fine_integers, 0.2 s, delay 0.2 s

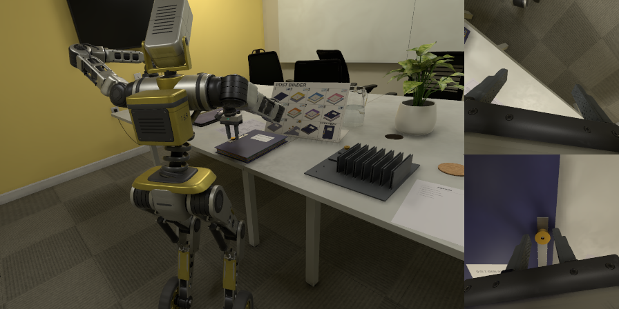R 445 -55 53, 0 -1 -100, 25 97 -1, 37. L 364 301 274, 0 0 -100, 0 100 0, 110. Base. Camera -817 -524 548, 85 33 -40, 31 -94 -10
44460,-5452,5284,3961,31106,-130,3748,36424,30128,27449,-3,-31414,5,11000,0,0,0

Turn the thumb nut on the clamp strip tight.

44456,-5441,5243,-10829,29399,-95,3748,36428,30134,27447,-2,-31414,8,11000,-1,-3,-3
